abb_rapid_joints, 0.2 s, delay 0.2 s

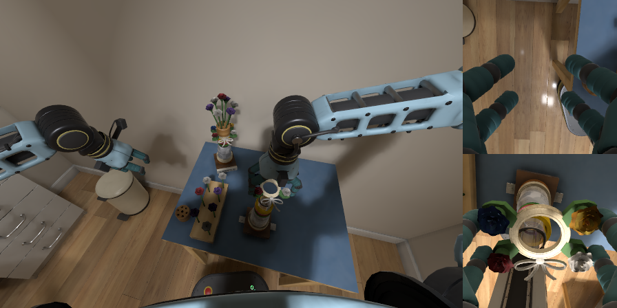R joints 121 44 -117 131 -76 74 -4, 342 -128 240, 0 -1 -100, -10 -99 1, 87, tips 18 -52 132, 19 51 132, -19 53 131, -19 -53 131. L joints 92 76 -94 125 79 -73 125, 453 267 222, 29 -8 -95, -26 -96 0, 41, tips 19 29 132, 19 -29 131, -19 -28 131, -19 28 131. Torso joints 754. Base. Camera 129 -5 649, 63 -5 -78, -7 -100 0
T_ROB_R: MoveAbsJ [121.2,44.4,-116.6,131.3,-75.7,73.7,-4.4], vmax, fine, tool0;
T_ROB_R: g_MoveTo 87.5;
T_ROB_R: Set_thumb [18.2,-52.4,131.6];
T_ROB_R: Set_index [18.6,51.2,131.5];
T_ROB_R: Set_middle [-18.6,53.0,131.5];
T_ROB_R: Set_ring [-18.6,-53.2,131.3];
T_ROB_L: MoveAbsJ [92.3,75.9,-94.4,124.9,78.9,-73.2,125.3], vmax, fine, tool0;
T_ROB_L: g_MoveTo 41.0;
T_ROB_L: Set_thumb [18.8,28.6,131.5];
T_ROB_L: Set_index [18.6,-28.6,131.4];
T_ROB_L: Set_middle [-18.6,-28.2,131.3];
T_ROB_L: Set_ring [-18.6,28.3,131.3];
Set_torso [754.3];
Set_base [0.0,0.0,0.0];

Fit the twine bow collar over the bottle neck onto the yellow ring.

T_ROB_R: MoveAbsJ [120.7,42.3,-117.1,135.3,-77.6,70.7,13.0], vmax, fine, tool0;
T_ROB_R: g_MoveTo 72.5;
T_ROB_R: Set_thumb [18.2,-46.9,132.9];
T_ROB_R: Set_index [18.6,38.2,132.5];
T_ROB_R: Set_middle [-18.6,39.5,132.5];
T_ROB_R: Set_ring [-18.6,-38.2,132.4];
T_ROB_L: g_MoveTo 40.5;
T_ROB_L: Set_thumb [18.8,28.4,131.5];
T_ROB_L: Set_index [18.6,-27.8,131.4];
T_ROB_L: Set_middle [-18.6,-28.1,131.3];
T_ROB_L: Set_ring [-18.6,28.2,131.4];
Set_base [-0.1,0.0,0.0];
